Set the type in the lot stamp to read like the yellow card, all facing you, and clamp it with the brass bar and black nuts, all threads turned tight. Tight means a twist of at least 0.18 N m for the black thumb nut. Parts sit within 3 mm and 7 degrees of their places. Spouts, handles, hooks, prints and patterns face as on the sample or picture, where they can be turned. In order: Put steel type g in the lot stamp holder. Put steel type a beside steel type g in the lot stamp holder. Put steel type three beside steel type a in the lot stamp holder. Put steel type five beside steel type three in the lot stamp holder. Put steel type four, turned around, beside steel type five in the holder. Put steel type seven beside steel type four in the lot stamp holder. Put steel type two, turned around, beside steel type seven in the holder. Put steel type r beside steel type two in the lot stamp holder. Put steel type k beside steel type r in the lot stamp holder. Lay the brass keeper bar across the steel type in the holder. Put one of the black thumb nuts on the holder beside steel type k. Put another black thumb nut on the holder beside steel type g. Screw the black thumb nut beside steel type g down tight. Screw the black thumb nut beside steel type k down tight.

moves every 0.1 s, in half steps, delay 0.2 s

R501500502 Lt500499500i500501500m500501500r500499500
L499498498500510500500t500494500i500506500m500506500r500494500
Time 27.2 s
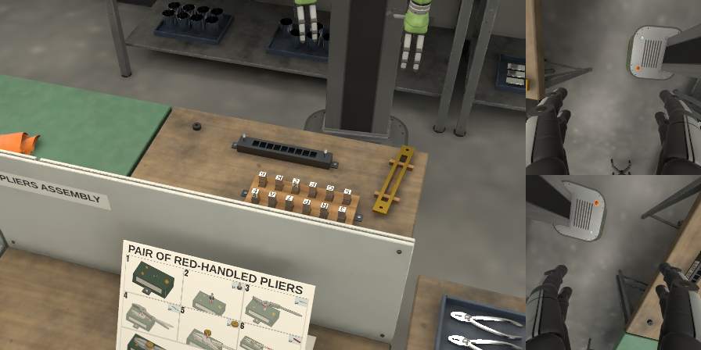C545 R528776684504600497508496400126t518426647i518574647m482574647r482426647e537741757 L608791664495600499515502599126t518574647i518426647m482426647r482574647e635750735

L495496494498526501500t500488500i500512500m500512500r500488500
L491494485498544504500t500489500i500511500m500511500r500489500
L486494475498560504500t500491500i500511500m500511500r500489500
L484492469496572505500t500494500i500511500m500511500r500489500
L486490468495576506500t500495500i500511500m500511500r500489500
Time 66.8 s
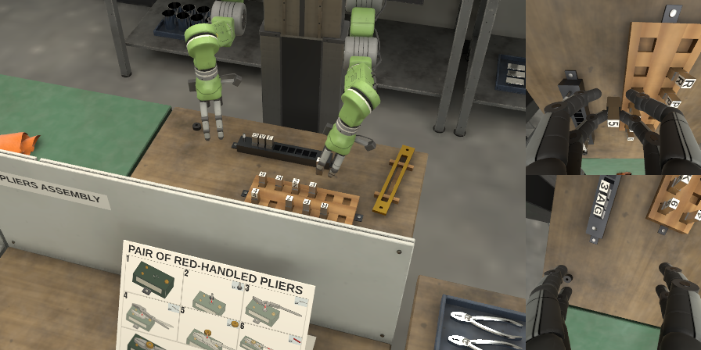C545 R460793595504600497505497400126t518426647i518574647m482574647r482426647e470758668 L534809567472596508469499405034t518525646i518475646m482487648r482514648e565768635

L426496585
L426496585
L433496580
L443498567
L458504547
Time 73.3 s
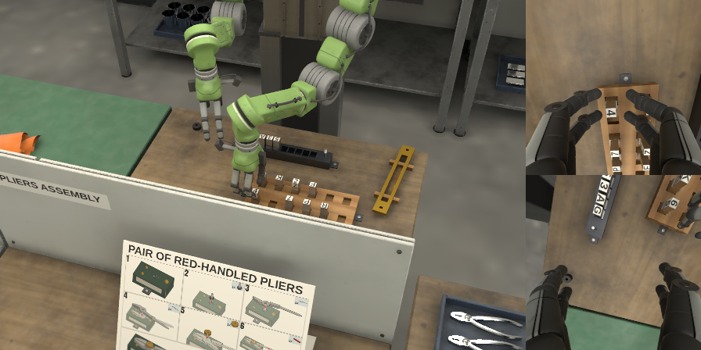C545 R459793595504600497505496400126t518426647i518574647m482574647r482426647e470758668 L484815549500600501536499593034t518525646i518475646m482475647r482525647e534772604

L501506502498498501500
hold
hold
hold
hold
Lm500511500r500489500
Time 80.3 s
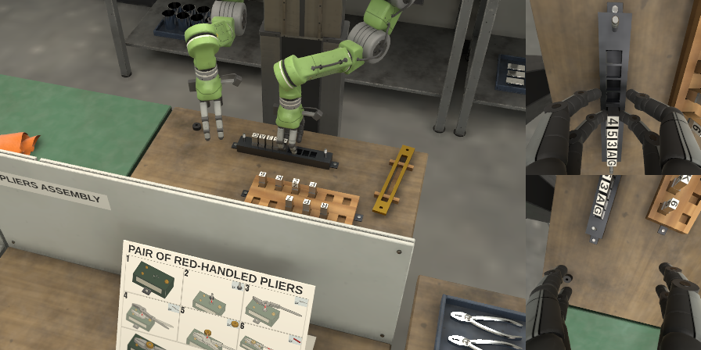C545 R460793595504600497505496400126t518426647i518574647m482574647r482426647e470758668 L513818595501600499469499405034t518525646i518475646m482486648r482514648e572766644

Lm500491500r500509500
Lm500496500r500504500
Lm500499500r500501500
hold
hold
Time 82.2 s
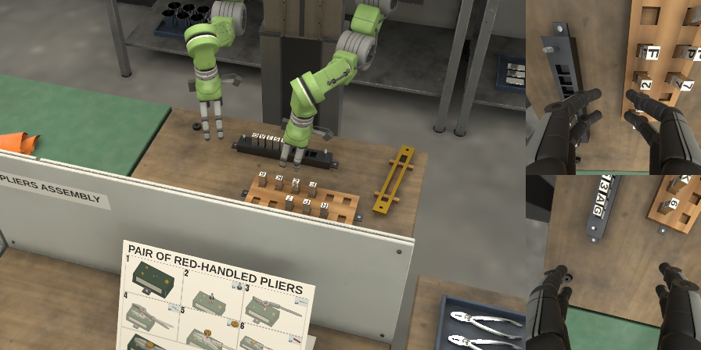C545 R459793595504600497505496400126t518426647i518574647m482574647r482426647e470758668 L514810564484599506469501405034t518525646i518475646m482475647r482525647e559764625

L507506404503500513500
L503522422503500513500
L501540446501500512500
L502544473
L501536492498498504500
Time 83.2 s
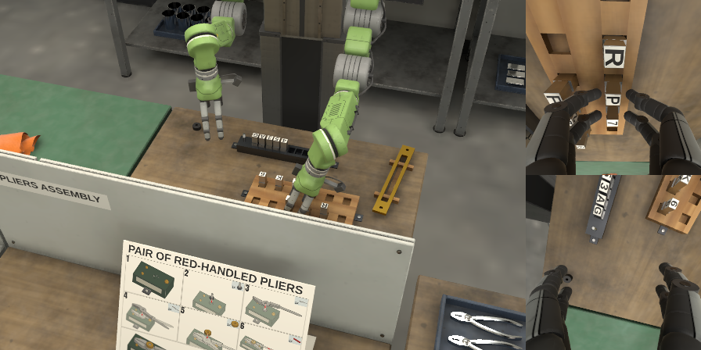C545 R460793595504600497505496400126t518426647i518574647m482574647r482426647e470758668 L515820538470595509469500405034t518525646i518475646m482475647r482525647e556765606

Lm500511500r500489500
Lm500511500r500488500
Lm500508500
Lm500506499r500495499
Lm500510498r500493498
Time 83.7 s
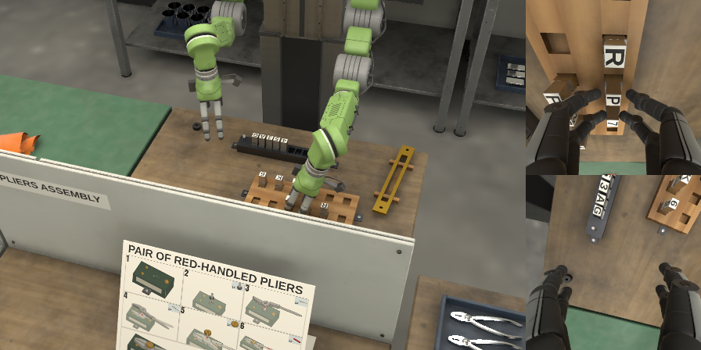C545 R460793595504600497505497400126t518426647i518574647m482574647r482426647e470758668 L515821538470595509469500405034t518525646i518475646m482484647r482515647e556765606

Lm500513496r500489496
Lm500515495r500487495
Lm500516493r500484494
Lm500517492r500482492
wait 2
L500468503
L499438508
L501422534
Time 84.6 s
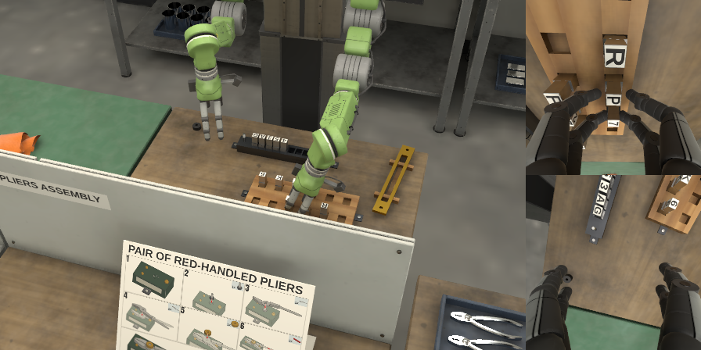C545 R460793595504600497505497400126t518426647i518574647m482574647r482426647e470758668 L515820538470595510469500405034t518525646i518475646m482487647r482514647e556765606

L505428565
L508452592
L508478608
L508492615
L508494615
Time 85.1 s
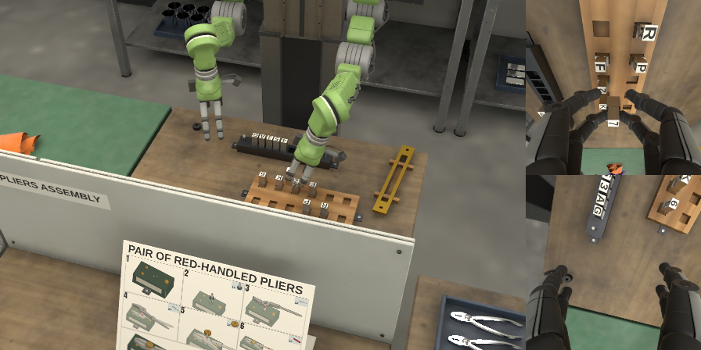C545 R460793595504600497505497400126t518426647i518574647m482574647r482426647e470758668 L517805556470595508470499405034t518525646i518475646m482487647r482514647e560763622

L510494614
L509496612
L505506605
L504518590
Re500498500 L502528562503502500500e526524543
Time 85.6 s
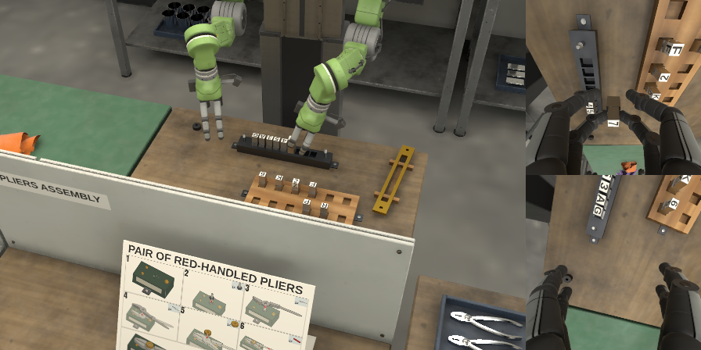C545 R460793595504600497505497400126t518426647i518574647m482574647r482426647e470758668 L519804584470595508469499405034t518525646i518475646m482487647r482514647e569765646

L502532532
L499528511
L498520504
L498514504
L500508503
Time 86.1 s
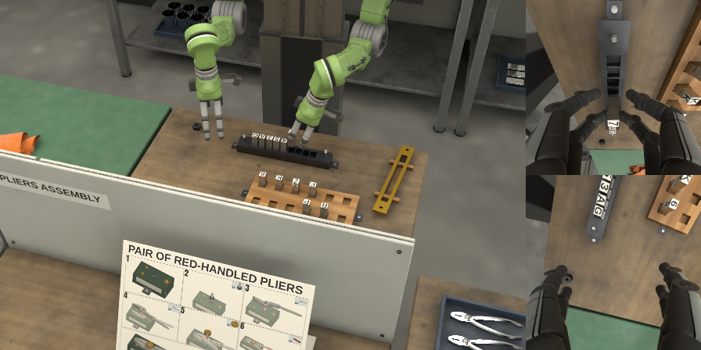C545 R460793595504600497505496400126t518426647i518574647m482574647r482426647e470757668 L519811593470595510469500405034t518525646i518475646m482487647r482514647e573769653

hold
hold
hold
L500506500
L500512500501500502500
L501514502
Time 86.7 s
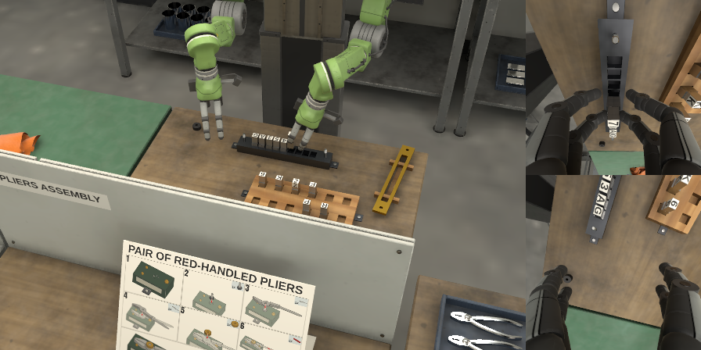C545 R460793595504600497505496400126t518426647i518574647m482574647r482426647e470757668 L519812593470595510469500405034t518525646i518475646m482487647r482514647e573769653

L501514502
L500510503
L501508502
L501506502
L500508500
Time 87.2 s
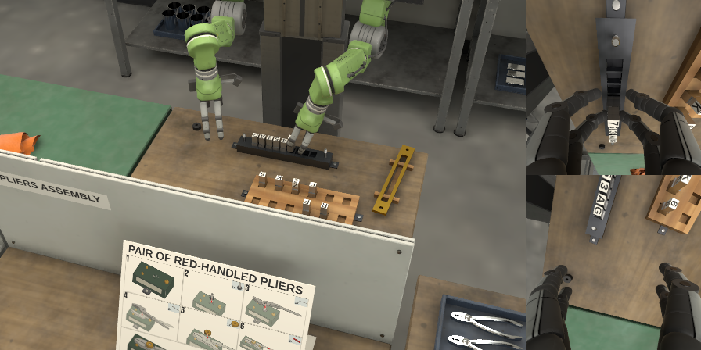C545 R460793595504600497505496400126t518426647i518574647m482574647r482426647e470757668 L519816593469595510469500405034t518525646i518475646m482487647r482514647e573771654

L500510500
L500512500
L501512502
L500510503
L501506502
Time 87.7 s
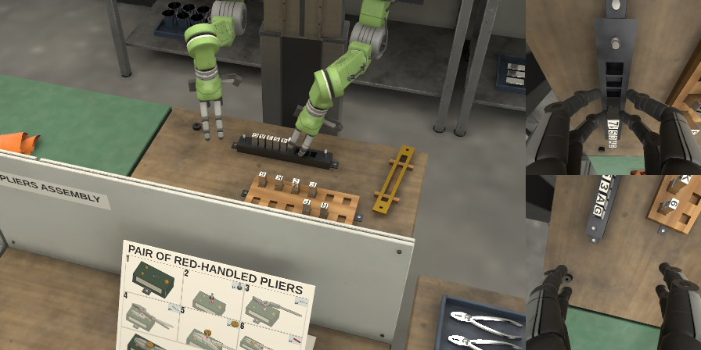C545 R460793595504600497505496400126t518426647i518574647m482574647r482426647e470757668 L519819593469595510469500405034t518525646i518475646m482487647r482514647e573772654

hold
hold
hold
Lm500489500r500511500
Lm500491499r500510499
Lm500492498r500510499
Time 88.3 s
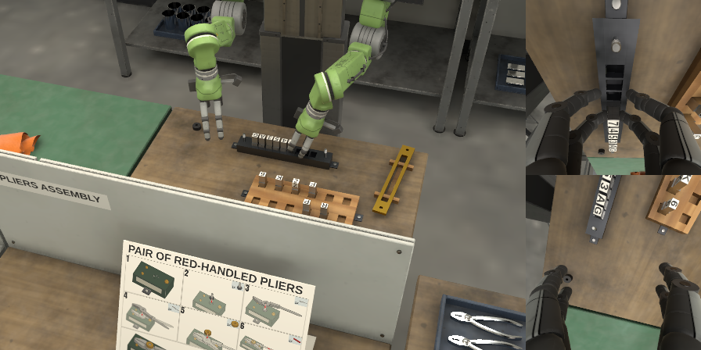C545 R460793595504600497505496400126t518426647i518574647m482574647r482426647e470758668 L519820593469595510469500405034t518525646i518475646m482487647r482514647e573772654

Lm500492500r500507500
Lm500496500r500502500
Lm500498501
hold
Lr500499500
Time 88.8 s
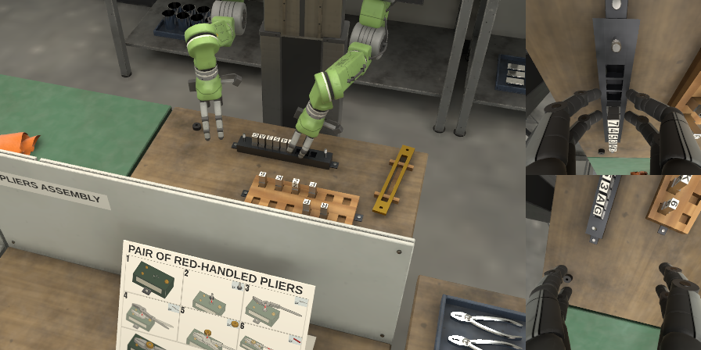C545 R460793595504600497505496400126t518426647i518574647m482574647r482426647e470758668 L519820593469595510469500405034t518525646i518475646m482475647r482525646e573772654

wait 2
L498482497502490499500
L497464492506478495500
L498462484511460491500
L494472476514446489500
L494482472517436487500
L492488471517430487500
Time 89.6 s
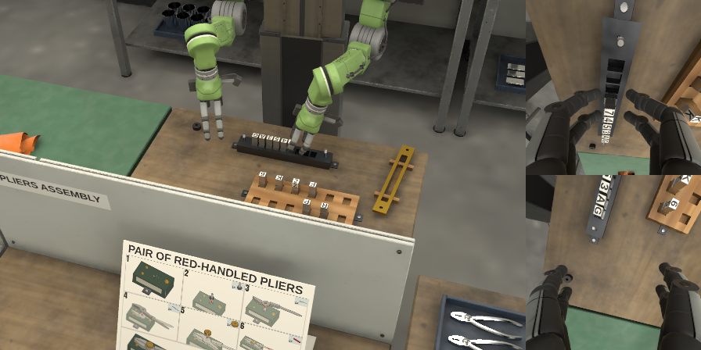C545 R460793595504600497505496400126t518426647i518574647m482574647r482426647e470757668 L518815592471595509484505401034t518525646i518475646m482475647r482524646e572771652

L494492469517428487500
L495496471515428486500
L494498469515426486500
L492498471513424487500
L492498471511424489500
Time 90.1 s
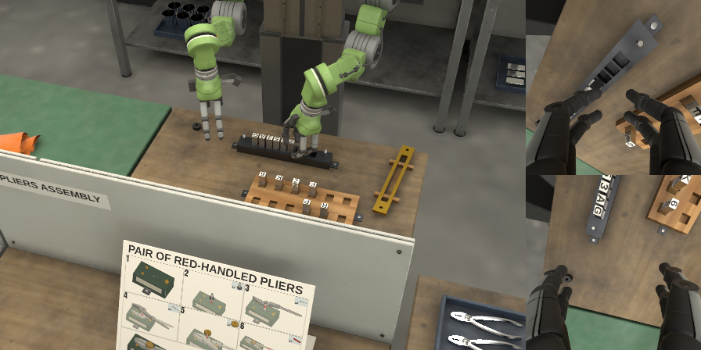C545 R460793595504600497505496400126t518426647i518574647m482574647r482426647e470758668 L517812583478597507552518417034t518525646i518475646m482475647r482524646e567773641

L494498472511424489500
L495498471511422489500
L494498469509424488500
L494498469509424488500
L494498472507422489500
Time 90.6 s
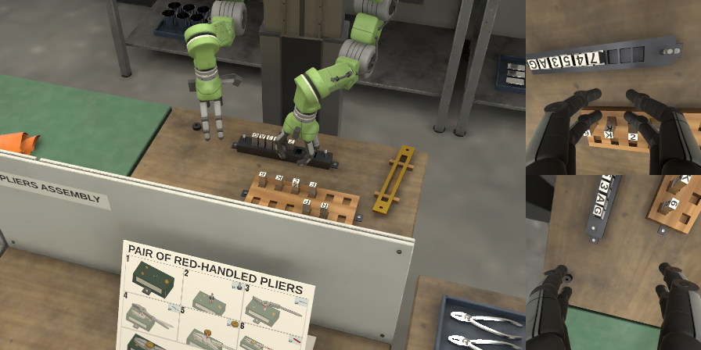C545 R460793595504600497505496400126t518426647i518574647m482574647r482426647e470758668 L515812575485599505595516473034t518525646i518475646m482475647r482524646e562775633

L494496472505422491500e483492475
L495498471505424491500e483488475
L494496469504424492500e481490472
L494498469503424490500e481496472
L495500471501424492500e483496475
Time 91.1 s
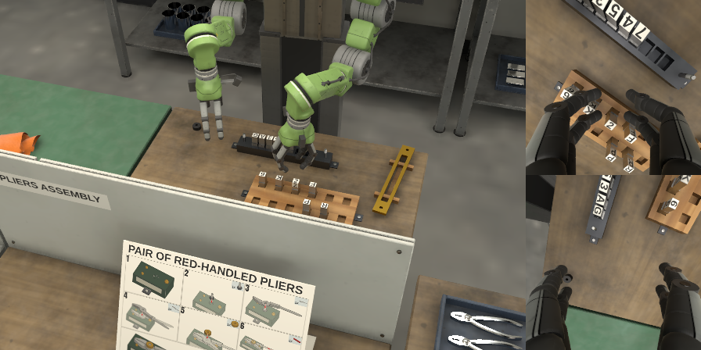C545 R460793595504600497505497400126t518426647i518574647m482574647r482426647e470757668 L513811567491600503593507535034t518525646i518475646m482475647r482524646e558774627

L494504472501424492500e484496477
L495512474499428493500e485500481
L496522478498438494500
L497532487499458496500
L499532496498478497500
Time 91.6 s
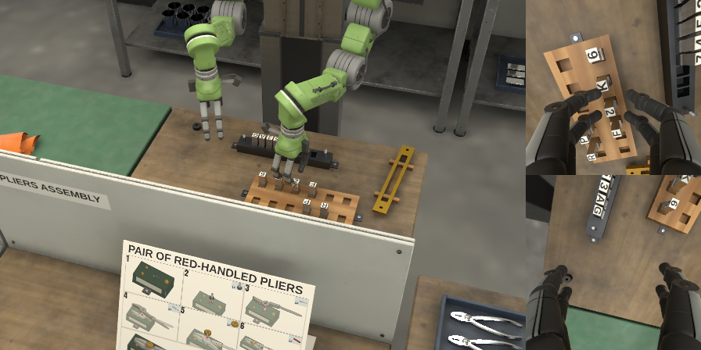C545 R459793595504600497505497400126t518426647i518574647m482574647r482426647e470757668 L512813559498600501550500586034t518525646i518475646m482475647r482524646e553773620

L500522500497492500500
L501506502498498501500
hold
hold
Lm500508500r500490500
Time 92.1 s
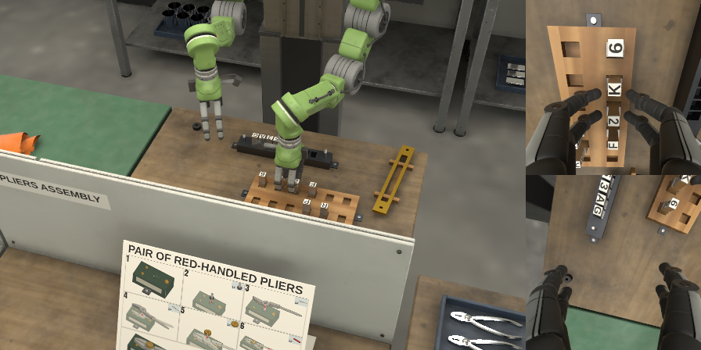C545 R459793595504600497505497400126t518426647i518574647m482574647r482426647e470757668 L511819557500600500531500595034t518525646i518475646m482475647r482524646e552776619

Lm500511500r500490501
Lm500512500r500489500
hold
Lm500505499r500493499
Lm500507498r500489498
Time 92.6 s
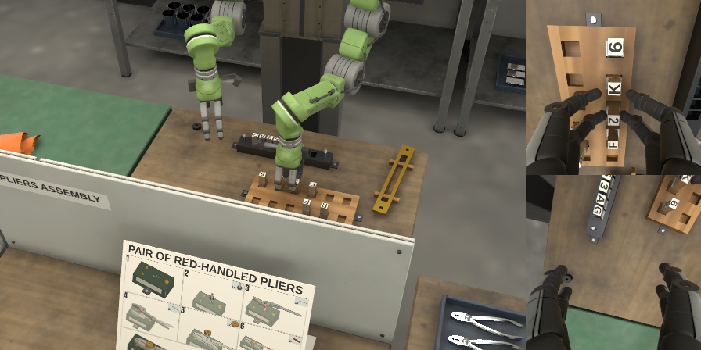C545 R459793595504600497505497400126t518426647i518574647m482574647r482426647e470757668 L511819557500600500531500595034t518525646i518475646m482484647r482516647e552776619

Lm500510497r500486496
Lm500513496r500484494
Lm500516494r500483493
Lm500519492
L501500502
hold
L501496502
L501472504500504500500
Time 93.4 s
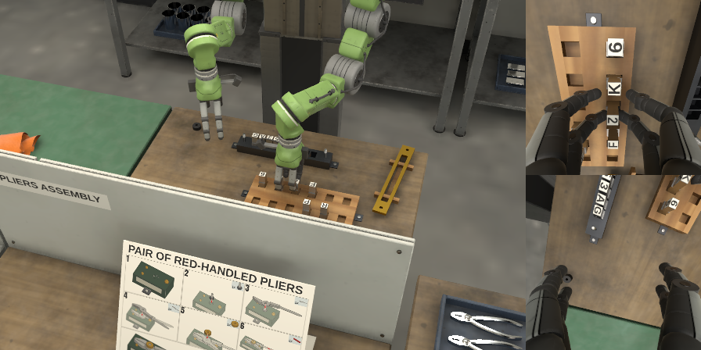C545 R459793595504600497505497400126t518426647i518574647m482574647r482426647e470757668 L511819557500600500531500595034t518525646i518475646m482486648r482513648e552776619

L503448508500512500500
L507446515500536500500
L508462524500562500500
L510480530500574500500
L510490530500576500500
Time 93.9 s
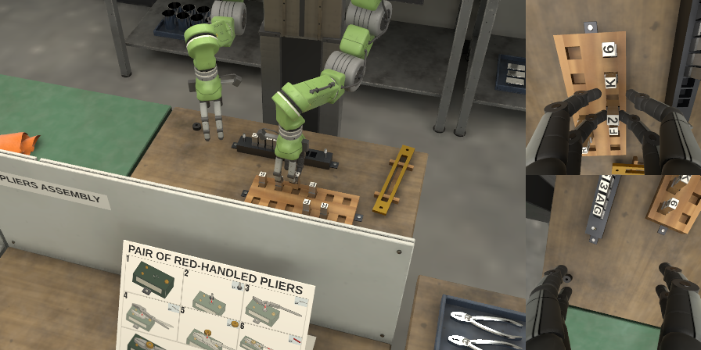C545 R459793595504600497505497400126t518426647i518574647m482574647r482426647e470757668 L512810559500600500548500588034t518525646i518475646m482486648r482513648e553771621

L512496529500578500500
L512496529500578500500
L510496530499576498500
L510496530499576498500
L512496531502578499500
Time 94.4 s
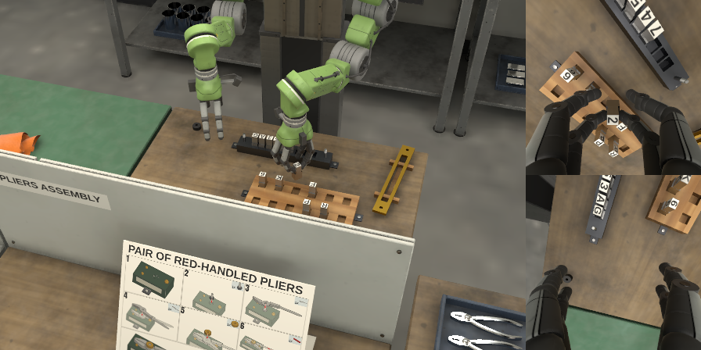C545 R460793595504600497505497400126t518426647i518574647m482574647r482426647e470757668 L515808566499600500593501536034t518525646i518475646m482486648r482513648e558768628

L512498531502576499500
L510498530500576500500
L512496529500576500500
L512496529500578500500
L510496530500578500500
